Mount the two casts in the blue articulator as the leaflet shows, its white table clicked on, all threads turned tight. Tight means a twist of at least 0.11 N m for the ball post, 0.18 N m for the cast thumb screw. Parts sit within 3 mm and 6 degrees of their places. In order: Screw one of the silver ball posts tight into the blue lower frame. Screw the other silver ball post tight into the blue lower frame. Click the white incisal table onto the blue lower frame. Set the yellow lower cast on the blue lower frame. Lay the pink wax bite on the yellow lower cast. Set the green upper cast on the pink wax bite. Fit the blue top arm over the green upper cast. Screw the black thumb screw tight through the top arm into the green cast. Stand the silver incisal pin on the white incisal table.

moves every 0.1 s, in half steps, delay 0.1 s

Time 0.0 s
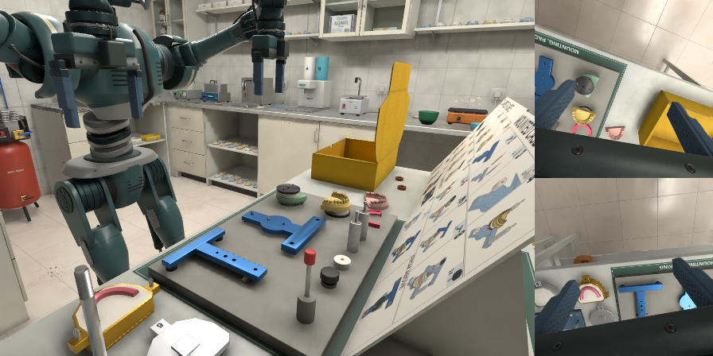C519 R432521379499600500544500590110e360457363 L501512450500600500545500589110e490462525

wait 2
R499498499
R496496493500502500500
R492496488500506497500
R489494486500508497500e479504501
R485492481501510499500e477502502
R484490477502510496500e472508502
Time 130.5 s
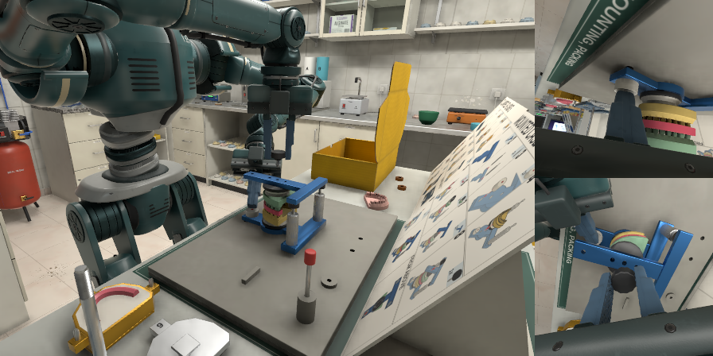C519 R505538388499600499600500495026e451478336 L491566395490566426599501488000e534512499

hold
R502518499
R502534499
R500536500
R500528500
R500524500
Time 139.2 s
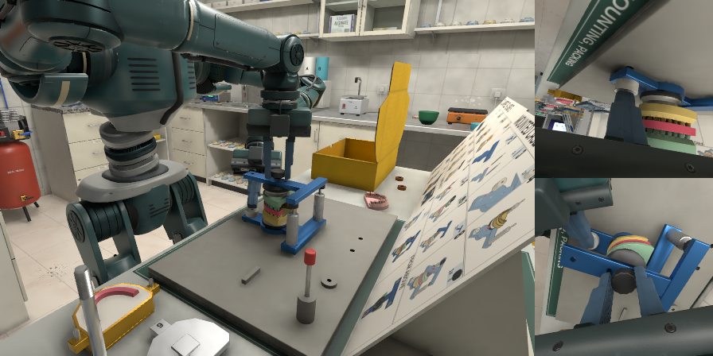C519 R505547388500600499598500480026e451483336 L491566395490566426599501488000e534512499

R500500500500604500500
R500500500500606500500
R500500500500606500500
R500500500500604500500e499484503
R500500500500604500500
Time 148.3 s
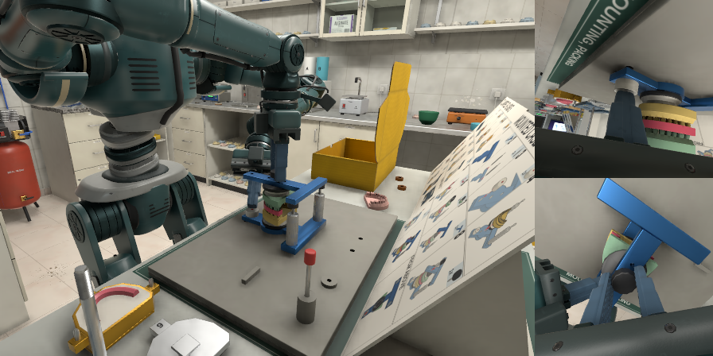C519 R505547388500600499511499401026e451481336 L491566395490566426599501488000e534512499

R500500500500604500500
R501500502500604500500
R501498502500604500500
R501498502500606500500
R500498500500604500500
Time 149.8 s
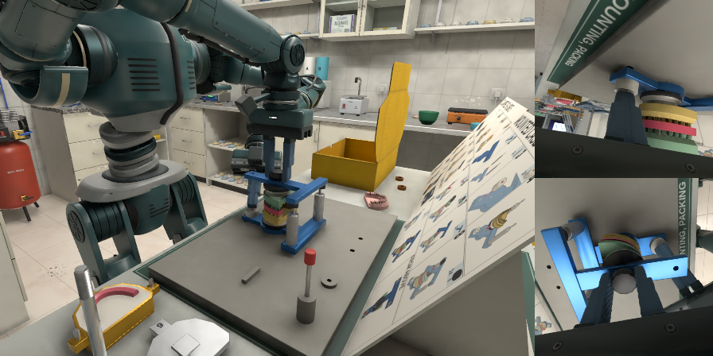C519 R505548388499600499413500550026e452472339 L491566395490566426599501488000e534512499

R500498500502500499510
R500498500500500500509
R500500500
hold
R500502500500476500500
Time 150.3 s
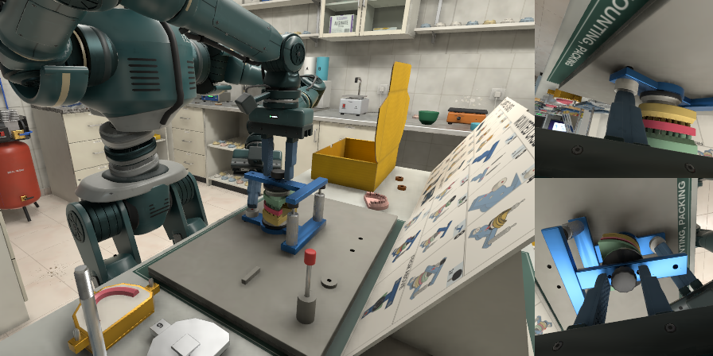C519 R505547388499600499414500550035e452472339 L491566395490566426599501488000e534512499

R500502500500434500500
R499500498500406500500
R499500498500398500500
R500500500500396500500
R500502500500394500500
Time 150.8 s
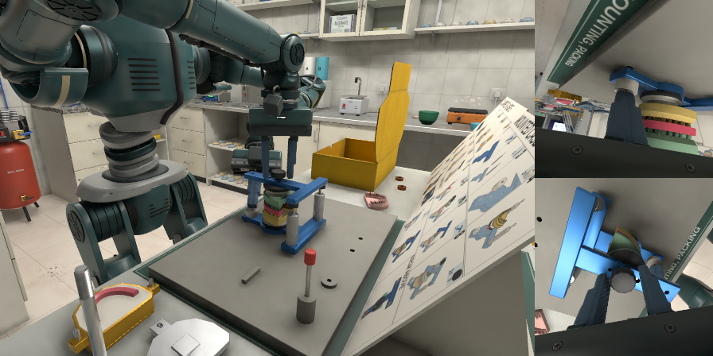C519 R505547388499600499404499474035e451476338 L491566395490566426599501488000e534512499

R500502500500396500500
R500500500500396500500e502508499
R500500500500396500500
R500500500500396500500
R500502500500396500500
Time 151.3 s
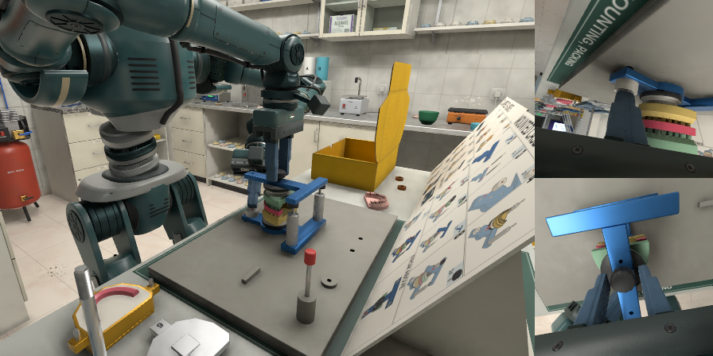C519 R505547388500600499467499406035e451479337 L491566395490566426599501488000e534512499

R502500499500396500500
R502500499500396500500
R500500500500396500500e499504498
R500500500500396500500
R500500500500396500500
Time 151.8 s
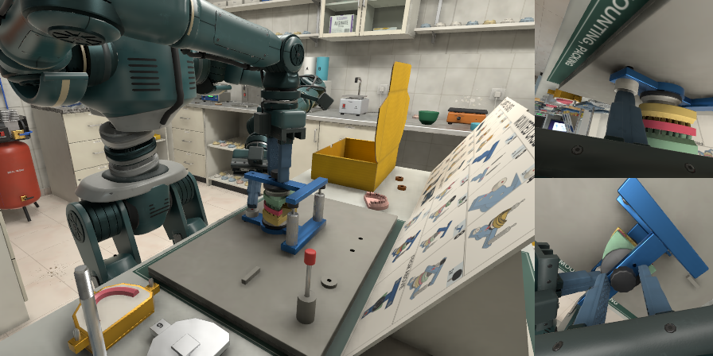C519 R505547388500600499550499413035e451481336 L491566395490566426599501488000e534512499

R500500500500394500500
R500502500500394500500
R499502498500396500500
R500500500500396500500e499502498
R500500500500394500500
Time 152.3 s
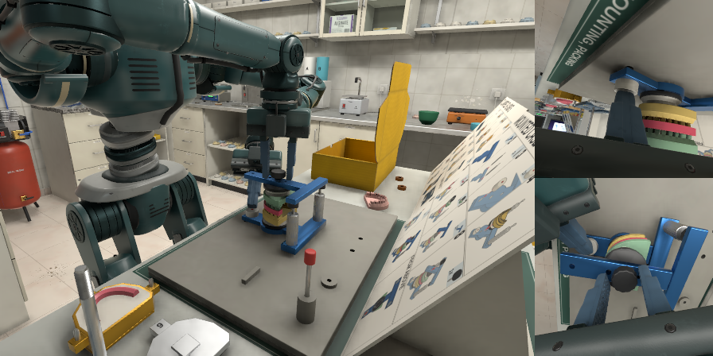C519 R505547388500600499600500492035e451484335 L491566395490566426599501488000e534512499

R500500500500396500500
R500500500500396500500
R500500500500396500500
R500500500498396501500
R502500499498394501500
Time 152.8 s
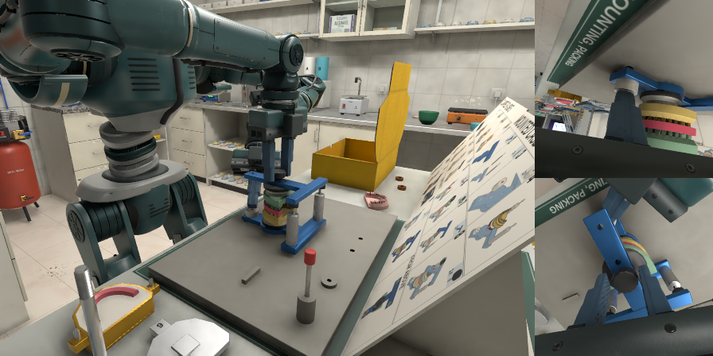C519 R505547388500600499563500578035e451485335 L491566395490566426599501488000e534512499

R500502500500396500500
R500502500501396502500e500500500
R500500500500396500500
R502500499500394500500
R500500500500418500500
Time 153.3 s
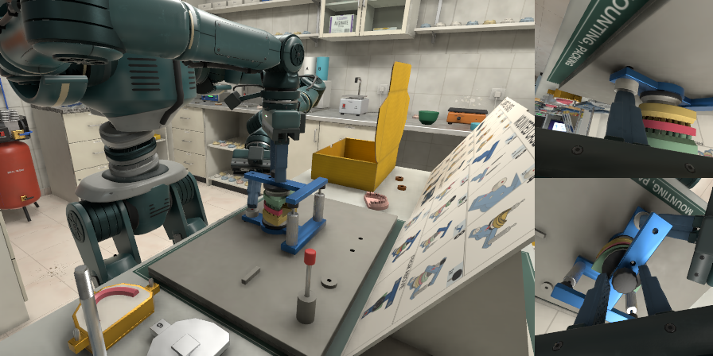C519 R505547388500600499463501593035e451487335 L491566395490566426599501488000e534512499

R500500500500460500500
hold
hold
R502500499500500500485
hold
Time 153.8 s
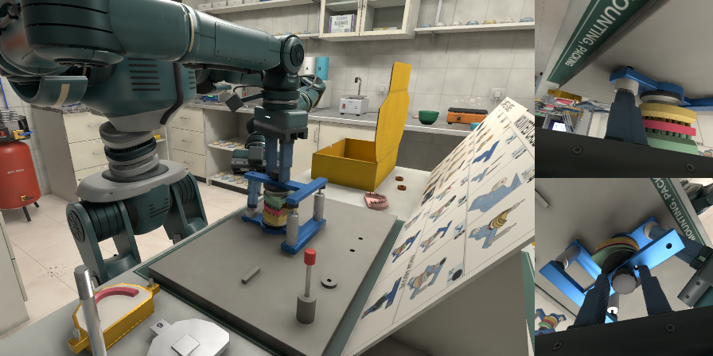C519 R505547388500600499447500585031e451487335 L491566395490566426599501488000e534512499

hold
R500500500
R500500500500524500500
R500500500500564500492
R500500500500594500500
